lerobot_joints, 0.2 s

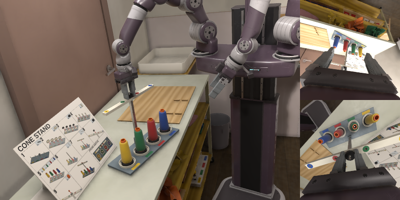R joints 34 23 35 84 0 39 71, 399 -421 279, 0 0 -100, 96 -27 0, 29. L joints -35 -18 67 111 117 23 -150, 282 -62 295, 19 -57 -80, 95 31 1, 94. Torso joints 886. Base. Camera 1331 353 795, -74 -53 -42, -52 84 -13
{"right_j1.pos": 34.4, "right_j2.pos": 22.6, "right_j3.pos": 34.8, "right_j4.pos": 83.7, "right_j5.pos": 0.1, "right_j6.pos": 39.0, "right_j7.pos": 71.3, "right_grip.pos": 31, "left_j1.pos": -34.9, "left_j2.pos": -18.4, "left_j3.pos": 67.5, "left_j4.pos": 111.1, "left_j5.pos": 117.3, "left_j6.pos": 23.5, "left_j7.pos": -150.5, "left_grip.pos": 100, "t1.pos": 885.7, "forward.pos": 0.0, "left.pos": 0.0, "turn_left.pos": 0.0}

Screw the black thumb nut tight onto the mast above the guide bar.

{"right_j1.pos": 34.5, "right_j2.pos": 22.6, "right_j3.pos": 34.8, "right_j4.pos": 83.9, "right_j5.pos": 0.2, "right_j6.pos": 38.7, "right_j7.pos": 99.2, "right_grip.pos": 28, "left_j1.pos": -34.9, "left_j2.pos": -18.3, "left_j3.pos": 67.4, "left_j4.pos": 111.1, "left_j5.pos": 117.3, "left_j6.pos": 23.5, "left_j7.pos": -150.4, "left_grip.pos": 100, "t1.pos": 885.6, "forward.pos": 0.1, "left.pos": 0.0, "turn_left.pos": 0.0}
